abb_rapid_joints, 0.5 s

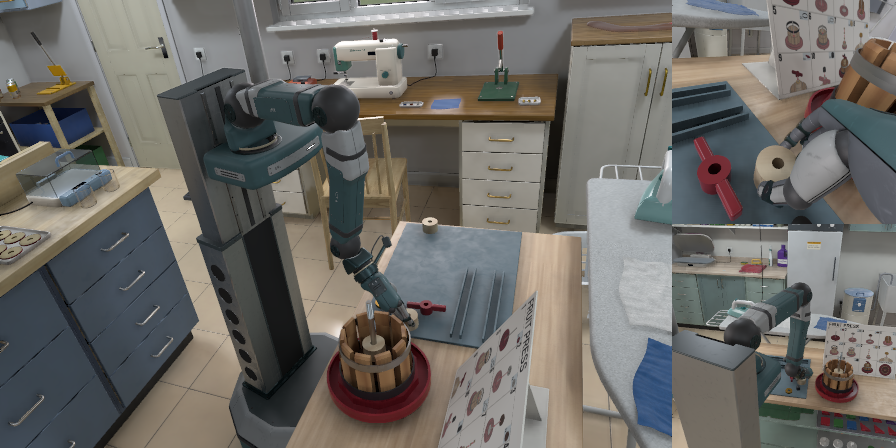R joints 9 76 116 -57 42, 517 -40 819, 31 35 -88, 75 -66 0, 24, tips 15 19 124, 16 73 125, 6 43 70. Torso joints 821. Base. Camera 1039 -834 1699, -57 63 -53, 79 59 -14
MoveAbsJ [9.3,76.2,115.7,-57.3,41.5], vmax, fine, tool0;
g_MoveTo 24.5;
Set_thumb [15.4,18.8,124.2];
Set_index [15.7,73.2,125.0];
Set_middle [6.3,43.4,69.9];
Set_torso [821.4];
Set_base [0.0,0.0,0.0];

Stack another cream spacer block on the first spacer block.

MoveAbsJ [9.6,72.7,118.4,-56.6,41.5], vmax, fine, tool0;
g_MoveTo 9.7;
Set_thumb [16.3,34.6,121.2];
Set_index [17.3,57.7,122.0];
Set_middle [6.3,43.4,65.5];
